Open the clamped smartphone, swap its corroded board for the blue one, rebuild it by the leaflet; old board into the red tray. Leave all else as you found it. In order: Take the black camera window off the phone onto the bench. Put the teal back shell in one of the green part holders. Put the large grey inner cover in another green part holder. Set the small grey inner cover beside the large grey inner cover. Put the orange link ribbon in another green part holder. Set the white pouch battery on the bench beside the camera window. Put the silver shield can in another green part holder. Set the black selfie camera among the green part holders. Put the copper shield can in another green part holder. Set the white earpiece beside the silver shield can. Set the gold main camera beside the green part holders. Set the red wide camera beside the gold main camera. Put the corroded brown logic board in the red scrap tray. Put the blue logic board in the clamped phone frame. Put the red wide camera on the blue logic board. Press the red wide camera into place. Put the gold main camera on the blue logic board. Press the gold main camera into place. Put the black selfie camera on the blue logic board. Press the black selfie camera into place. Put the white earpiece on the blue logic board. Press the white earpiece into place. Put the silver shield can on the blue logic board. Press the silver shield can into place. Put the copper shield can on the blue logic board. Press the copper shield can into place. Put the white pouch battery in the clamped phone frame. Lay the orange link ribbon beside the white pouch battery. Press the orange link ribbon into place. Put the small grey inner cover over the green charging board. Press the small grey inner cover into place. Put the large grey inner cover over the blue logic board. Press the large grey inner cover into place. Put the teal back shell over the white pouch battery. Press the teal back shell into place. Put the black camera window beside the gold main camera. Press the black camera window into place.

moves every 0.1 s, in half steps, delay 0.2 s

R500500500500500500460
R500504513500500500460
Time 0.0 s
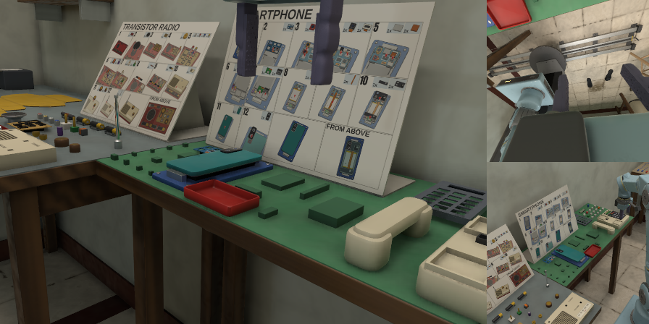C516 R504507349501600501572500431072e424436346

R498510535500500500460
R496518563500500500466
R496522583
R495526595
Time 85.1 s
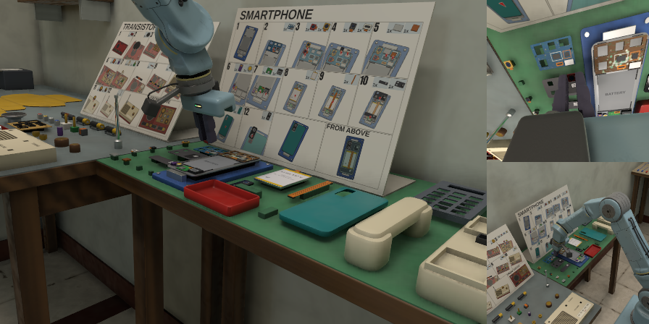C516 R481546448519596521572501431011e428448387

R435514553
R459520534
R479524520
R490524507
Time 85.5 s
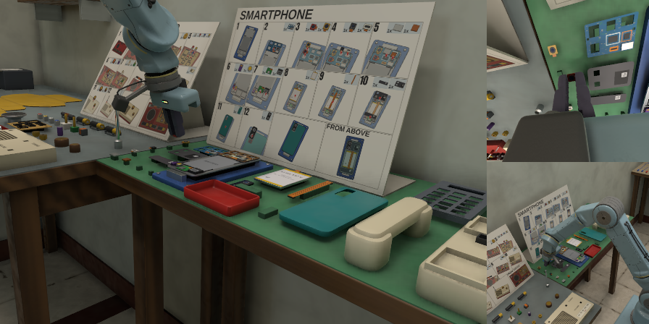C516 R465548460519596521572501431011e422449394

R496518502
R500510500
R500506500
hold
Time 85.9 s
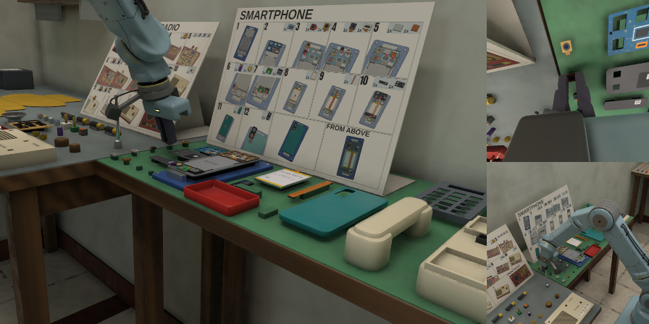C516 R464552462519596521572501431011e422451397

R500502500
hold
hold
R502500499500500500510
hold
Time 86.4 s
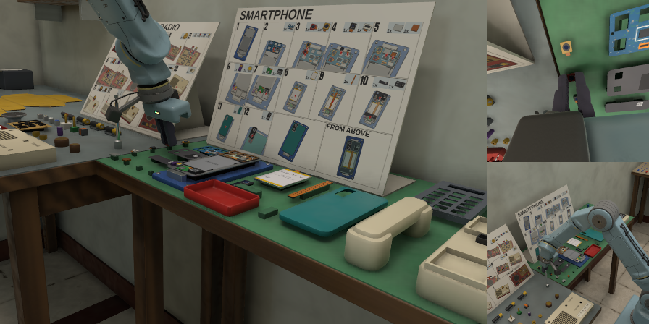C516 R463552462519596521572501431011e422451397

R500500500500500500505
hold
hold
hold
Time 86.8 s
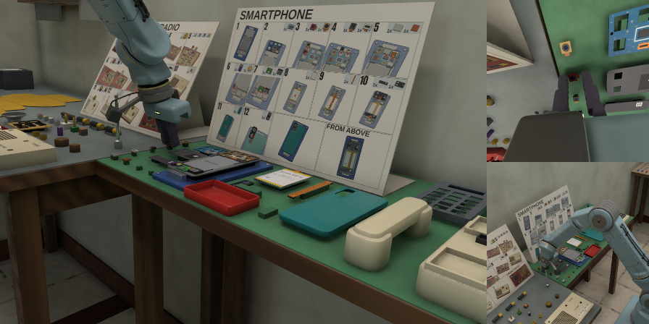C516 R464553462519596521572501431019e422451397

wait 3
R498498501e504500495
R498492501
R502484499
R511474490496500502500
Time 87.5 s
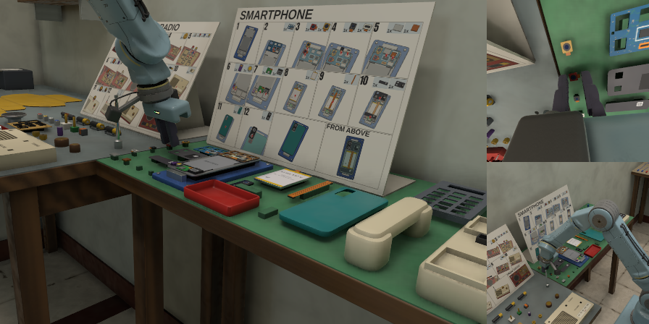C516 R463552462519596521572501431019e422451396

R525468478496500505500
R548474457493500508500
R566486439489500510500
R577492431489500510500
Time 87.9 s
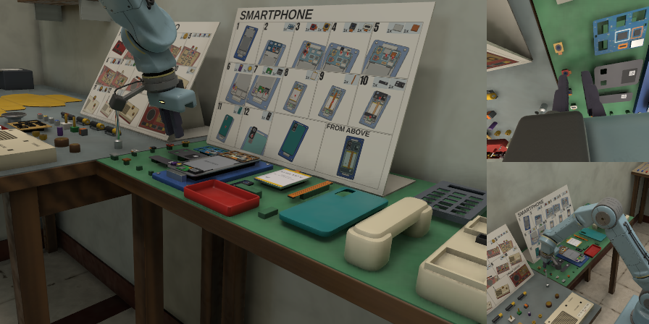C516 R469546457516597517572501431019e425449391

R580496428489500510500
R580498428489500510500
R578498428489500510500
R572500434491500509500
